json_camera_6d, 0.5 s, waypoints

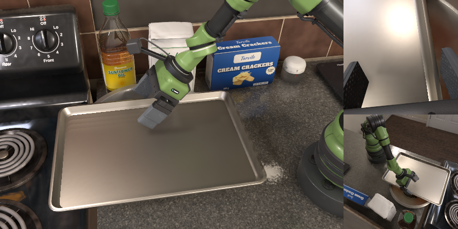R -57 -21 749, -64 64 42, -16 -65 74, 94. Camera 621, 0 -73 -68
{"arm": {"position": [-0.057, -0.021, 0.749], "rotation": [-0.749, -0.407, -0.522, -0.163, -0.651, 0.741], "gripper": 0.094}}

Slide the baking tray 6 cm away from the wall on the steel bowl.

{"arm": {"position": [-0.032, -0.081, 0.692], "rotation": [-0.749, -0.408, -0.522, -0.162, -0.651, 0.741], "gripper": 0.094}}
